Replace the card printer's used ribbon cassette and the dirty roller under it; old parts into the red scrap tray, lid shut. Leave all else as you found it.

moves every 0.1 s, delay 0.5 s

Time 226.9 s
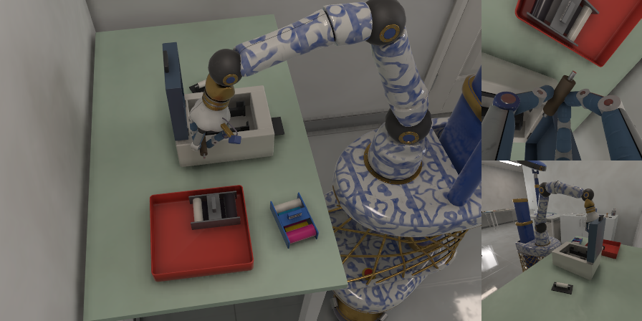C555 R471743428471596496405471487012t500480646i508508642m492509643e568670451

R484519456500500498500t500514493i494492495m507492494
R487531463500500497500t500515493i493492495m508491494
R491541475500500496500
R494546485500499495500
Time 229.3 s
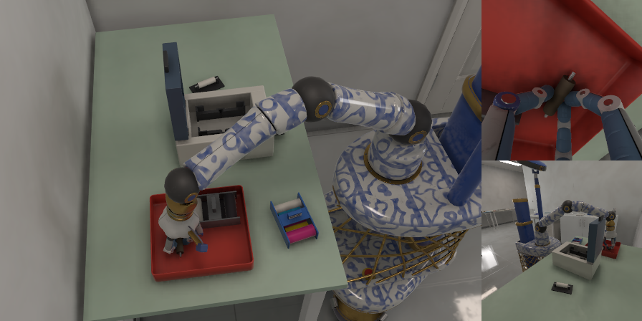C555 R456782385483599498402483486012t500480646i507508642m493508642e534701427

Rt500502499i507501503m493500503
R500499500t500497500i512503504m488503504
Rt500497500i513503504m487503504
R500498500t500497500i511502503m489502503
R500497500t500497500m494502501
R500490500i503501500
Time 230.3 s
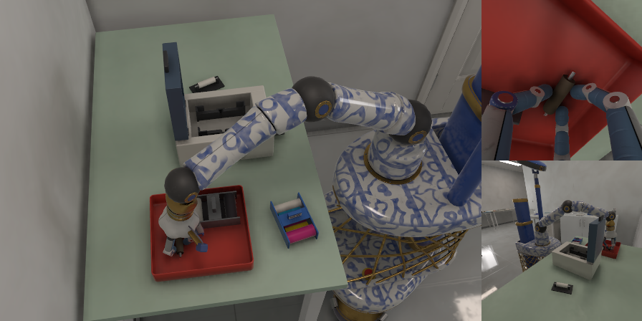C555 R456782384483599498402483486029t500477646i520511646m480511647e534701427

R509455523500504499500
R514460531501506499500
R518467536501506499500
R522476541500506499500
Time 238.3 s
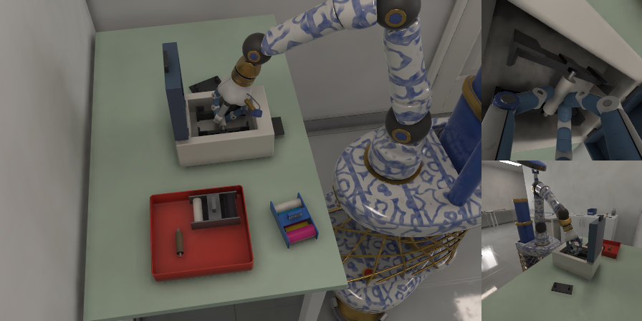C555 R481765470460591495409460488010t500481646i506508642m494508642e576667460

hold
Ri493492495m507492495
R500499500t500510496i497495498m503495498
Rt500502499i506500502m494500502
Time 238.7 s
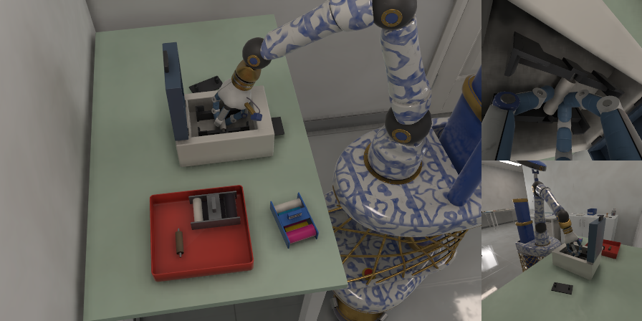C555 R481768470460591495409460488010t500481646i506508642m494508642e575668461

R500498500t500497501i513504504m487504504
Rt500496501i514504504m486504504
R500498500i513503503m488503503
R503493500t500498500i505501501m495501501
R507485500500499500500i502501500m498501500
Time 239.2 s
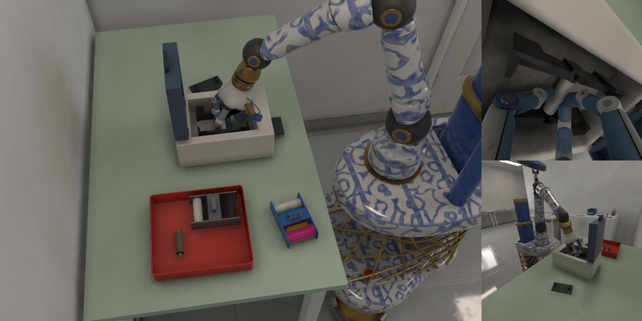C555 R482768470460591495409460488011t500481646i506508642m494508642e575668461

R507473499500496499500
R506465495500492498500
R511463485501484497500
R518466473502476495500
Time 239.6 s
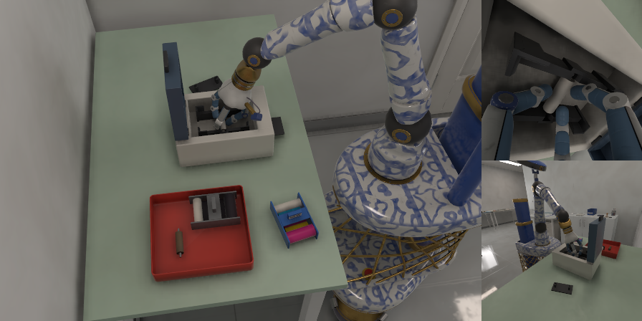C555 R482767470460591495409460488031t500477647i521512646m480512647e576667460

R523476463503471493500
R526486457503468492500
R527494455504468493500
R528499454505468494500
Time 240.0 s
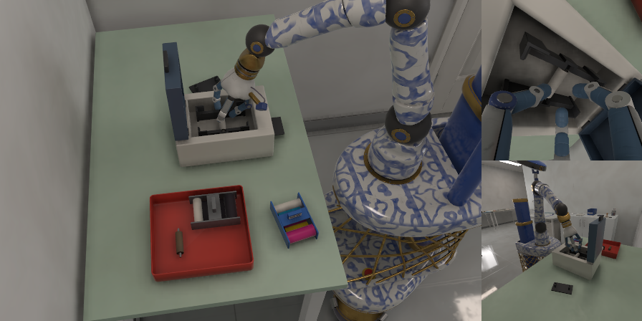C555 R484757469461592492410461482032t500476647i521512646m479512646e581666458

R529501454505468495500
R529502454505468495500
R528505454506468496500
R527509455507469497500
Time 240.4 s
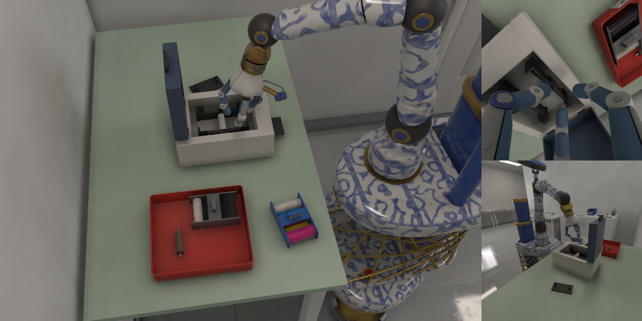C555 R494746453475595483422470445033t500476647i521512646m479512646e588664453

R528513456507470498500
R527517457506470499500
R525522459506471499500
R523527463506474500500
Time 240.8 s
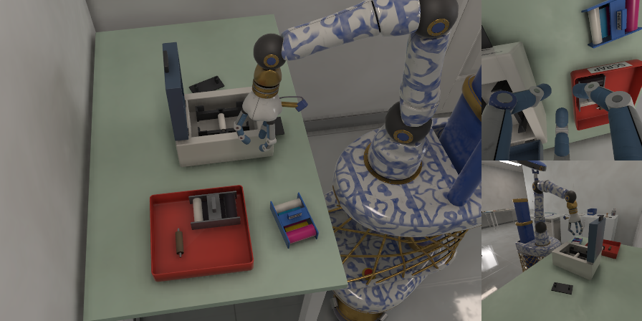C555 R509746430492598484461483409033t500476647i521512646m479512646e592663448

R517524472504481501500
R511517483502488501500e488502501
R506509492500494500500
hold
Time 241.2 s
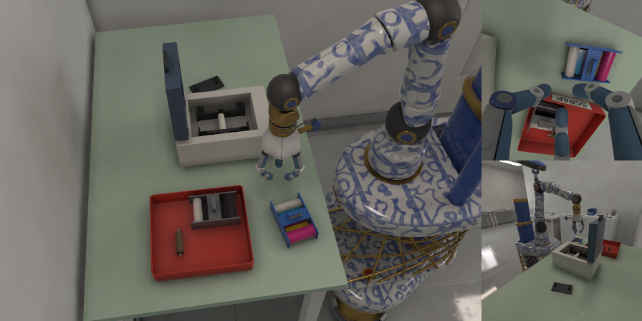C555 R521753410500600494507494400033t500476647i521512646m479512646e590664446

R500500500500500500500
hold
hold
R500506498t500503500i498499500m502499500
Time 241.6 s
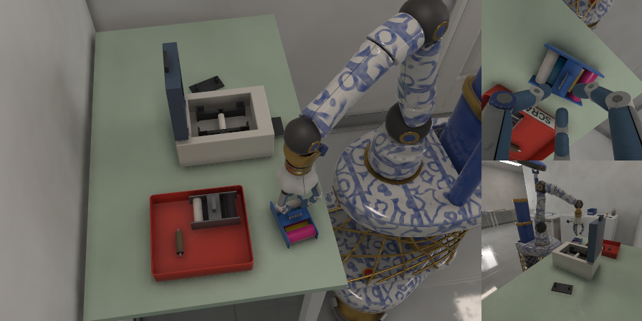C555 R527762400500600500531500405033t500476647i521512646m479512646e585664445

R500513496t500505500i496498500m504498500
R500519496t500505500
R501522496i496498500m504497500
R501518498t500503499i497498499m503498499
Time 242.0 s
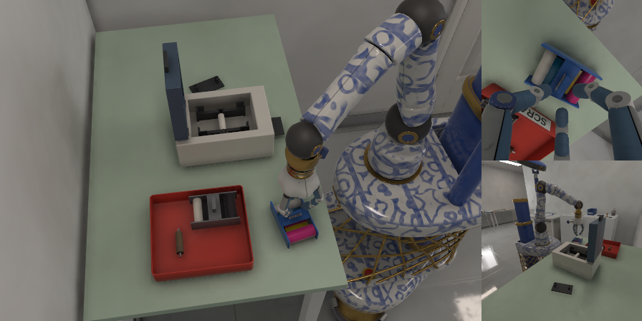C555 R528763399500600500533500406033t500476647i521512646m479512646e585664445

R500511500t500508496i490494495m510494495
R500506500t500505500i497498500m503498500
R500503500t500498501
Ri505502502m500499502
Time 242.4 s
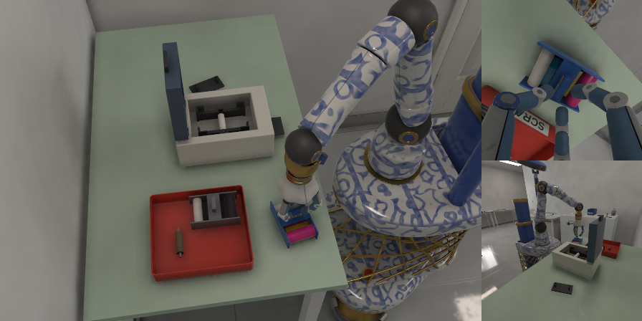C555 R528769398500600500533500405025t500481647i518511646m482511646e578666446

Rt500501500i501500501
Rt500513495i487492493m512492493
Rt500523488i474485482m524486482
R500498500t500526484i471483476m529483475
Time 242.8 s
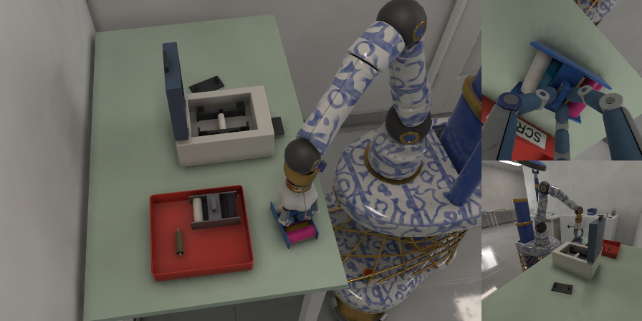C555 R528774397500600500533500405014t500485646i512508645m488508645e576667446

R500491500t500524485i481485484m520484482
R499483501t500523486i481485484m520485483
R497476506500505500500t500522487i481486485m519485484
R493470511500512500500t500521488i482486486m519486485
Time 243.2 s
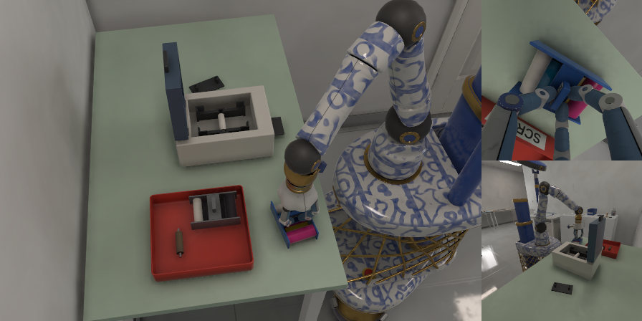C555 R528774397500600500533500405013t500485646i513508646m489507646e576667446

R487466519500518500500m518486485
R483464525500523500500i483486486
R480466529500526500500t500520489i483487487m517486486
R478469532501527500500i484487487m517487486
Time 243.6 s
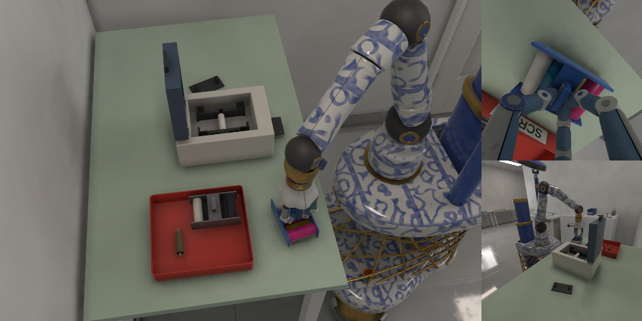C555 R528769398500600500531500405004t500487645i505507642m495507643e581665446

R476473535501527500500t500519489
R475478536500527500500i485487488m516487487
R474483538500527500500
R474487539501527500500t500519490m516487488
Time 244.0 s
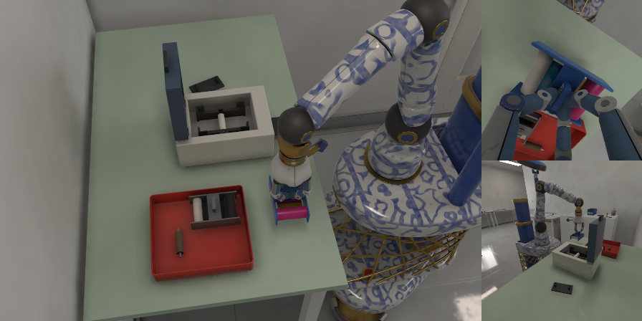C555 R523756405500600499507499400004t500487645i505507643m494507643e588664446

R473490540501527500500t500518490
R472493541501526500500i485488489m515488488
R472495541500526500500i486488489
R472496541500526501500m515488488
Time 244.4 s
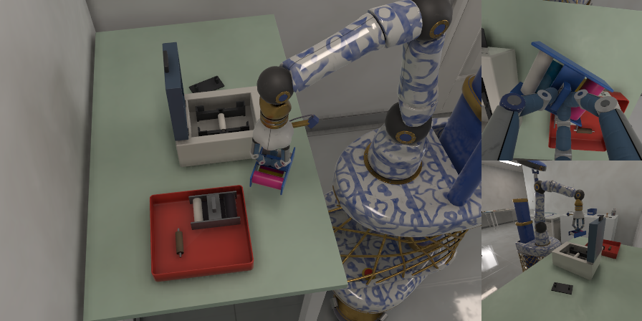C555 R511742423500600499461499408004t500486646i505507643m494507643e586664449

R472499541501526501500t500517491m514488489
R472502540501525500500i487489490
R473508539501524500500m514489489
R476515535501523501500
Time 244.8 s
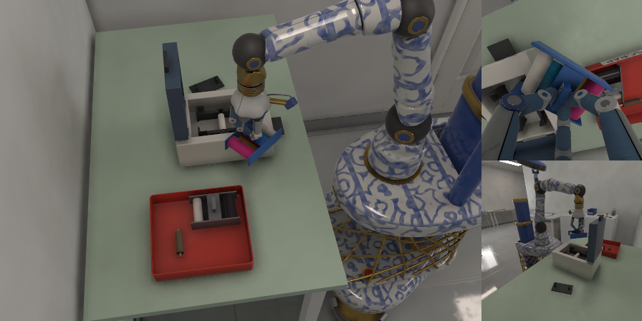C555 R501739439500600500431500428005t500486646i505507643m494507643e580666452

R484517524500516501500m513489490
R491515513500509501500e491507509
R497509505i488489491
Rt500516491
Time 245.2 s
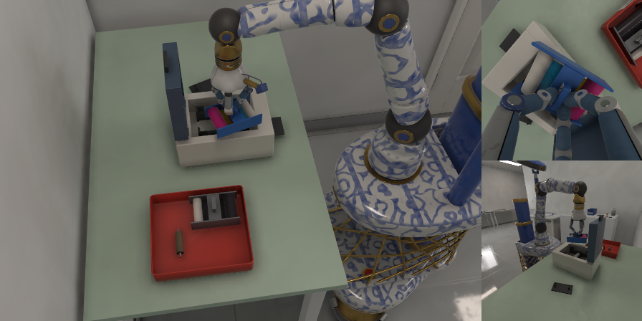C555 R488738458501600499408500461005t500486646i505507643m494507643e569670459

hold
hold
R500505500500500497500
R500510500499499495500
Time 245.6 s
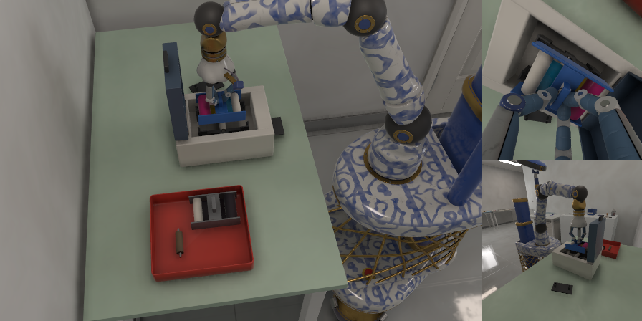C555 R481745469500600499401500486005t500486646i505507643m494507643e561674464

R499512501499499496500
R500511500
R500510500
R501510500
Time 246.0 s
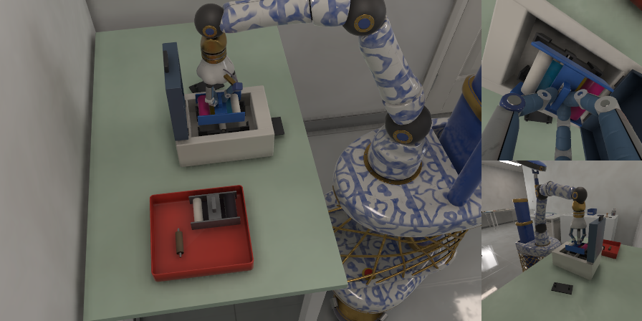C555 R481746470500600500401500486005t500486646i506507643m494507643e562674464

R499510500
R498509500t500519490i487490490
R498507500t500521489m514490489
R500503500t500519490i486490489
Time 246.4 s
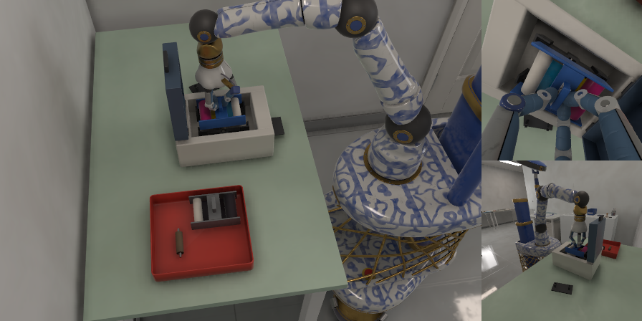C555 R481751470505600499401505486005t500486646i506507643m494507643e558677465

hold
hold
Rt500510496i493494495m507494495
R499501500t500501500i499500500m501500500
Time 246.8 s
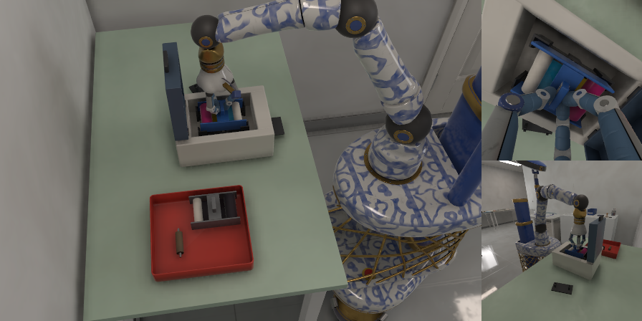C555 R481755470505600499401505486004t500485646i505505643m494505643e557677465

Rt500499500i501500500m499500500
R500500500t500499500i501501500m499501500
Rt500498499i502501499m498501499
R500498500t500498500i502501500m498501500
R500491500t500492500i509504502m491504502
R499481500t500497500i507502502m493502502
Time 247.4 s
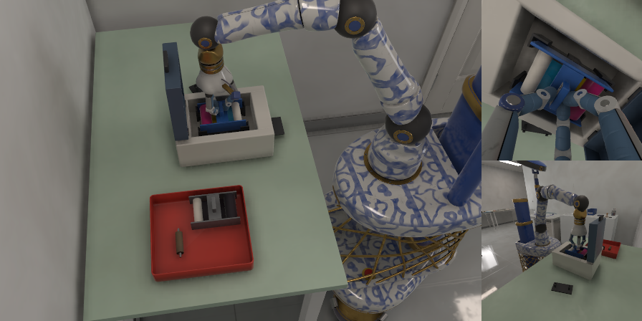C555 R481755470505600499401505486008t500483647i507507643m493507644e557677465

R496470499499500502500t500493500i511505503m489505502
R493461498499500504500t500490500i514506502m487506502
R491454498499500506500t500485500i517508501m483509501
R490450498499500507500t500483500i518509501m482509501
R489448499499500507500t500482500i518510500m482510500
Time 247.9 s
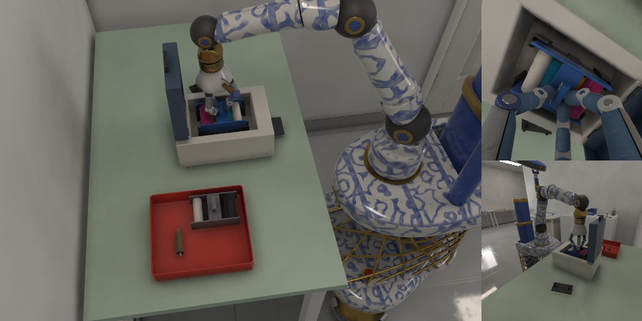C555 R481754470505600499401505486014t500480647i509508643m490508644e558677465

R489448499499500507500t500483500i517510500m483509500
R491448499499500507500
R495448499499500508500
R503451500499501509500
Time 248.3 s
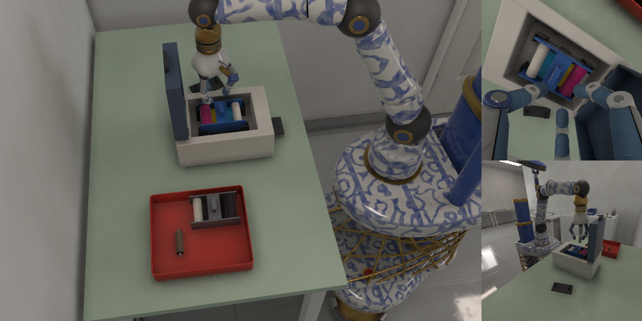C555 R477734469498600497401497485049t500466647i527516646m473516646e560675464

R513457502499501510500
R526470504498500510500
R532483505498500510500
R522491503499500509500
